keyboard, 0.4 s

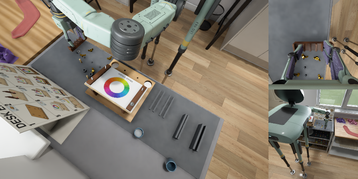R -292 528 506, 0 100 1, 57 -1 82, 59. Base. Camera 1375, 4 92 38, 100 -5 0

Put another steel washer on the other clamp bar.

> d30 f17 w22 q1 x9
